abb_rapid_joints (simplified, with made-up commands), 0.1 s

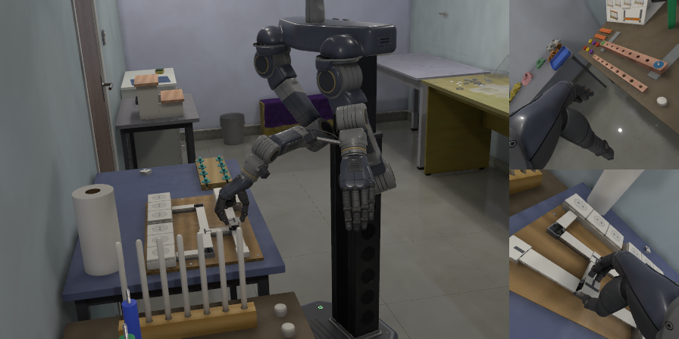R joints 71 -38 -101 86 -65 -68 50, 380 82 59, 0 0 -100, 97 -26 0, 32, tips 16 23 124, 24 71 125, 6 71 125, -10 42 58, -22 41 52. L joints 105 27 -49 120 16 -99 16, 268 539 215, 0 0 -100, -50 -87 0, 96, tips 15 12 123, 21 -106 124, 4 -106 125, -13 -107 122, -28 -104 102. Torso joints 652. Base. Camera 976 1588 772, -39 -86 -33, -90 43 -6
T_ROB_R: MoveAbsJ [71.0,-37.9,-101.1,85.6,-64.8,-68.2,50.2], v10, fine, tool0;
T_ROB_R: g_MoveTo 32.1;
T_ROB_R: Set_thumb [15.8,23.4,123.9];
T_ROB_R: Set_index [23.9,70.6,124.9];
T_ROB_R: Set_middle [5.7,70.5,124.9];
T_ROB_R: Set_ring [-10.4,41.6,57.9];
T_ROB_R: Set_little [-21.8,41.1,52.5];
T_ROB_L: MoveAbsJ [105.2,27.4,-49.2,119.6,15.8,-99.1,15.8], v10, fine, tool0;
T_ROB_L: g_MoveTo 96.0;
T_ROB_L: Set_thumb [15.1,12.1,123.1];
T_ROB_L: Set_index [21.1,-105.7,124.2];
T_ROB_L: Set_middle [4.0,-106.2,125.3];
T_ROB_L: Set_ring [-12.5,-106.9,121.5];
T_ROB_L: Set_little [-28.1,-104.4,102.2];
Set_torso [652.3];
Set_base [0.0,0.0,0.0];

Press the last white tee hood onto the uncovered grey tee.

T_ROB_R: MoveAbsJ [70.3,-37.0,-100.5,85.3,-64.1,-67.1,50.9], v40, fine, tool0;
T_ROB_R: g_MoveTo 17.4;
T_ROB_R: Set_thumb [15.8,29.6,122.9];
T_ROB_R: Set_index [23.6,67.4,124.3];
T_ROB_R: Set_middle [6.5,67.6,124.3];
T_ROB_R: Set_ring [-10.1,41.4,58.1];
T_ROB_R: Set_little [-21.3,40.7,52.6];
Set_base [0.0,0.1,0.0];
